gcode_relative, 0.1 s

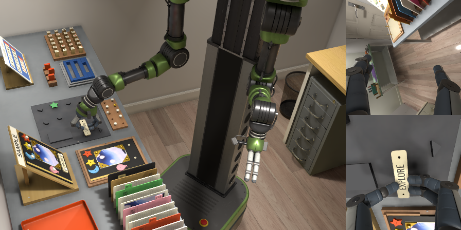R 440 -379 10, 5 -3 -100, -87 49 -6, 15, tips 0 -17 129, 12 16 130, -12 16 130. L 404 374 240, 69 32 -65, -59 -28 -76, 126, tips 0 75 145, 12 -74 147, -12 -74 147. Base. Camera 1414 688 1434, -62 -40 -68, -60 80 8

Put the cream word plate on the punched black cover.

T1 G91 G1 X0.0 Y-0.2 Z5.4 A0.0 B0.0 C0.0 S0.6
